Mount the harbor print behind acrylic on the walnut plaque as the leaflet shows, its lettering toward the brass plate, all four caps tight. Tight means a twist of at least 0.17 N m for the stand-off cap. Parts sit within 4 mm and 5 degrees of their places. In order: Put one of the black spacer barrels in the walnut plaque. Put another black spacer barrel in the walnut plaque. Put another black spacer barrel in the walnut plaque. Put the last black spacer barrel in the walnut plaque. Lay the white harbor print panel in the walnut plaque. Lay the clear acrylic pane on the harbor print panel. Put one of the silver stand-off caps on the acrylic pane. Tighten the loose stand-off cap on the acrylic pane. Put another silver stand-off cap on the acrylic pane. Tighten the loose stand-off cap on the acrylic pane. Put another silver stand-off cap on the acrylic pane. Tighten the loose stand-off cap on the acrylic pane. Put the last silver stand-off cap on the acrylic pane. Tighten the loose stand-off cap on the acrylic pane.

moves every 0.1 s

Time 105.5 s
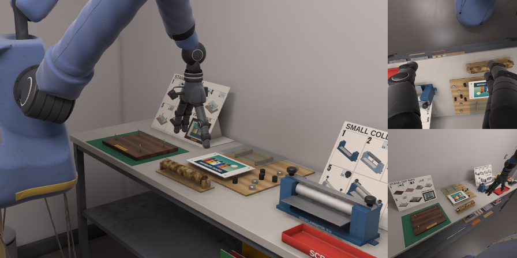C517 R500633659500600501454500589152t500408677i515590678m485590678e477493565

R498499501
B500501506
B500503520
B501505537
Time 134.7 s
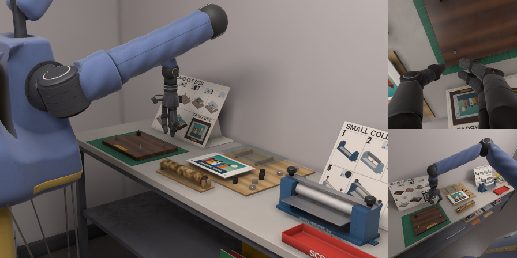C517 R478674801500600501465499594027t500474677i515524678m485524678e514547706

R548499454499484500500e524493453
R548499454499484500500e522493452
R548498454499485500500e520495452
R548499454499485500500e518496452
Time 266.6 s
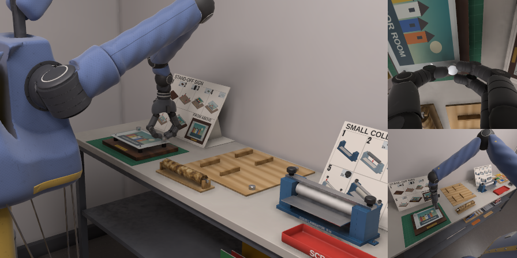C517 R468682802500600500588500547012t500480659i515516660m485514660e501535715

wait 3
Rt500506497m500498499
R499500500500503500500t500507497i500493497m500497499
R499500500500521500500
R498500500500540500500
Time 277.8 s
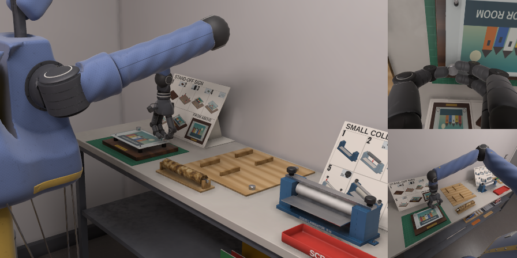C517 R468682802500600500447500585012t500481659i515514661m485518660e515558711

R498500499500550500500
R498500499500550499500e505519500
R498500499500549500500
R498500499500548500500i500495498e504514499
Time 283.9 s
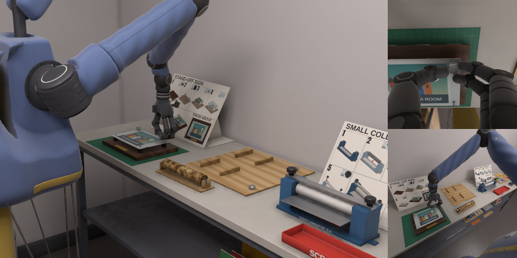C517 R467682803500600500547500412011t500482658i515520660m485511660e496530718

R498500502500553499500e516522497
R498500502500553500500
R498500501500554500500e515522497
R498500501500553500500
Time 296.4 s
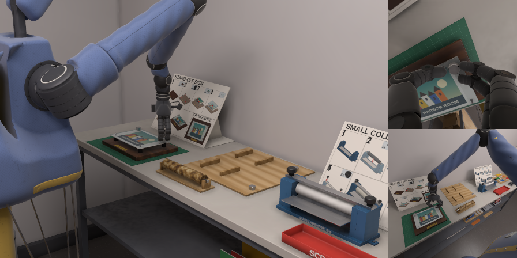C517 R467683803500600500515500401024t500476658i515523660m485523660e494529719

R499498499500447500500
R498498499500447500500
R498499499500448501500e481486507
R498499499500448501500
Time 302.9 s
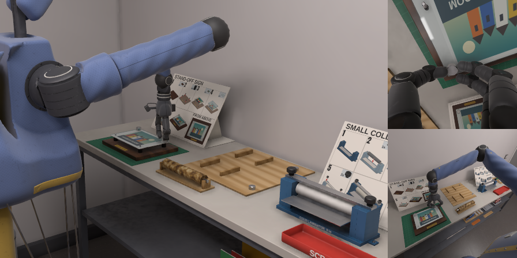C517 R468683802500600500477500597021t500477658i515521661m485520660e514558712

Rt500495500m500505500
R498498500t500500499i500501499
Rt500502499
hold
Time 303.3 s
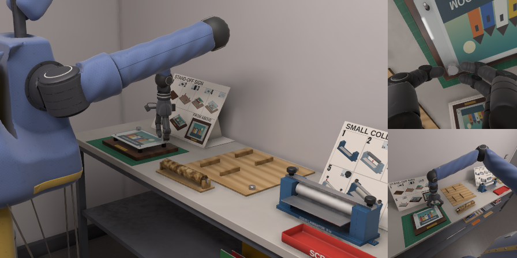C517 R468683802500600500477500597029t500473659i515525660m485525661e514558711

R498499500t500501500
hold
R498498500
hold
hold
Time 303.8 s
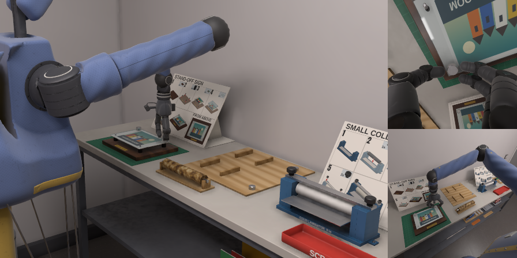C517 R468682802500600500477500597029t500474658i515525660m485525661e514558711

R499488499
R503478495500499500500
R515475480500496500500
R527482465500492500500e519486461
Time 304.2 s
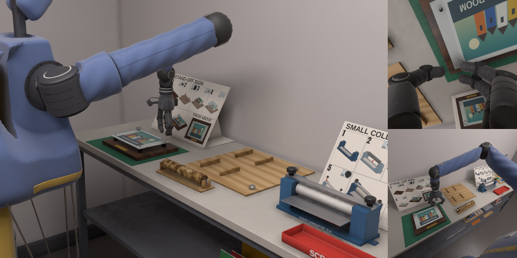C517 R472675796500600500473500596028t500474658i515525660m485525661e516553706

R536491454500488500500e523489452
R539499450499484500500e524495449
R540504449499483500500e524500447
R540504449499483500500e522500445
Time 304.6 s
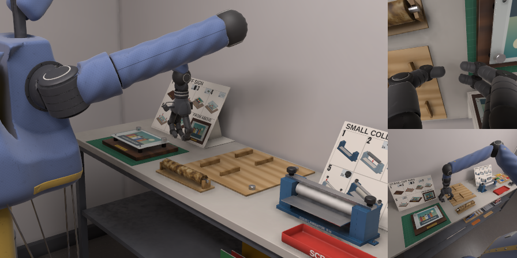C517 R490675775500600500452499588028t500474658i515525660m485525661e527550684

R540503449499483500500e518497445
R540503448499482500500e516499443
R540503448500482500500e514502442
R540503448500483499500e511503443
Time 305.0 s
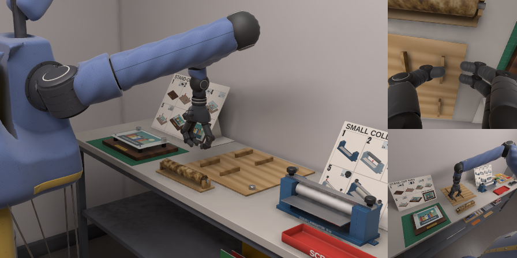C517 R508677753499600501430499572028t500474658i515525660m485525661e534549659

R540504448499483499500e509503444
R540504449499482499500e506504445
R540503449499482500500e504505445
R540503448499483500500e502506445
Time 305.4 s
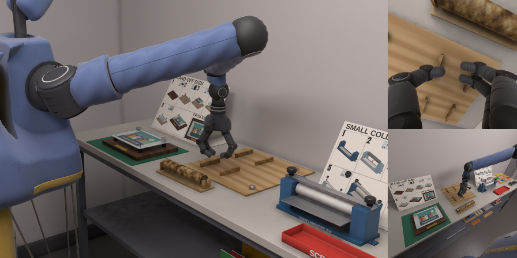C517 R525679731499600500414499551028t500474658i515525660m485525661e536550634

R540503449500483499500e499506448
R541504448500482499500e497508448
R540503450499482499500e496509451
R539503452499483499500e497518452
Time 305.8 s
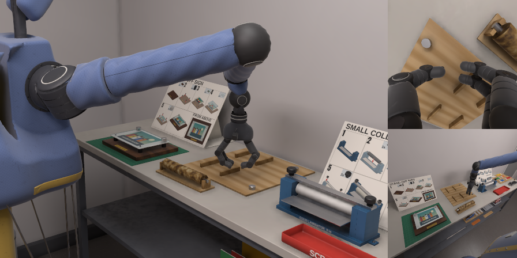C517 R543681709500600501404499527028t500474658i515525660m485525661e535553611

R533503458499484499500e498524457
R527504465499486499500
R519504476499491499500
R511505486
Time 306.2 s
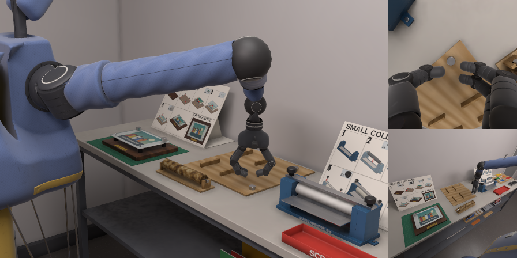C517 R554683696500600500401500511028t500474658i515525660m485525661e534560596

R503503494
hold
R499498500500500500500
R499498500
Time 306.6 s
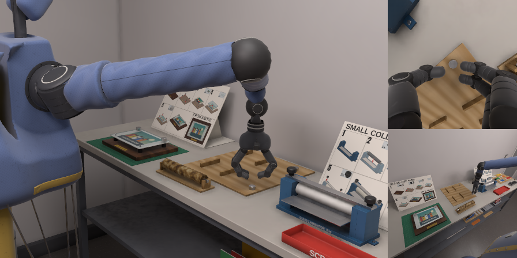C517 R555684695500600500401500511028t500474658i515525660m485525661e534561595

hold
hold
hold
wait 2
R498509501
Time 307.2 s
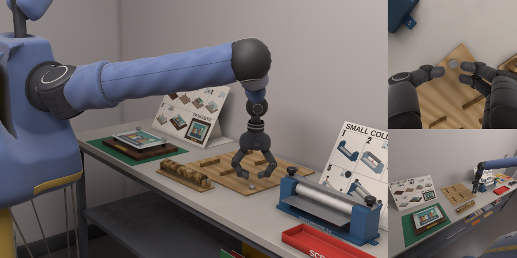C517 R555684695500600500401500511028t500474658i515525660m485525661e534561595

R498519501
R499522501
R500516501e504520499
R499508500e503519497
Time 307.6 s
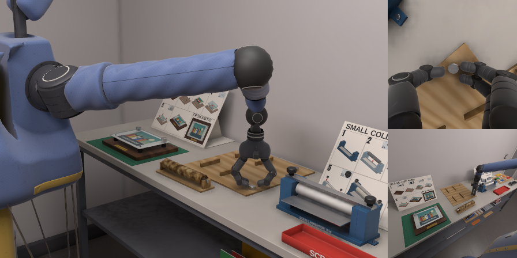C517 R555693695499600500401499511028t500474658i515525660m485525661e535566596

R498502499e501509497
hold
Rt500504500i500496500m500495499
Rt500505500i500495500m500494499
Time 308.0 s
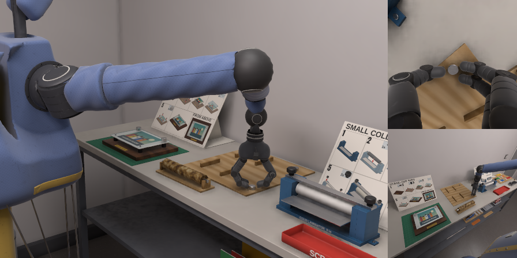C517 R555693695500600500401500511025t500476658i515523660m485523660e535568596

R499499500i500495500
Rt500503500i500495500m500495500
Rt500503500i500495500m500495500
Rt500503500i500495500
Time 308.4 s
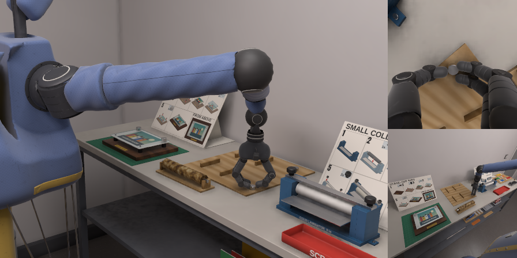C517 R555694695500600500401500511016t500479659i515518660m485517660e535568596

Rt500503500i500495500m500495500
Rt500499500i500500499m500495500
Ri500500499m500495500
Rt500501499i500498499m500499499
Rt500504498i500497499
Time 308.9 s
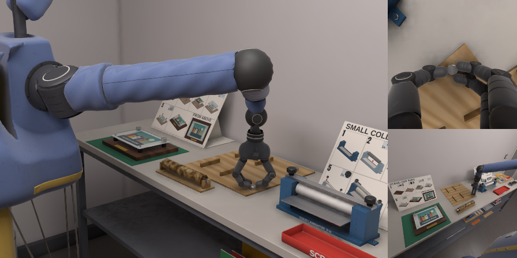C517 R555693695500600500401500511013t500479659i515516660m485513661e535568596

Rt500505498i500496499m500499498
hold
hold
R499489500m500497499
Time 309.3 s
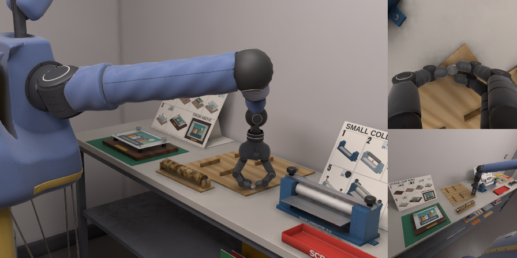C517 R555693695500600500401500511012t500480658i515516660m485514660e535568596

R497478501
R491467507500498499500
R482461515500495499500e498483507
R469468526500487500500i500495497m500497498e501481520
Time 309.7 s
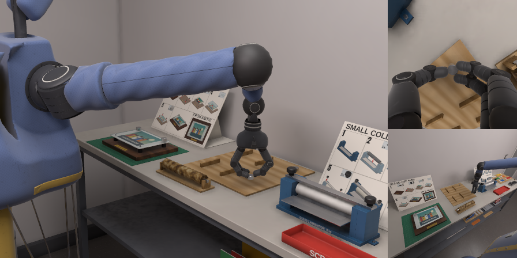C517 R552682698501600501400501507012t500481658i515516661m485514660e534563595

R460480536499478500500t500504498e504482531
R455491540499470500500t500505498i500494497m500496498e506486540
R454495541500465501500e505489541
R454496540500462501500e504489543
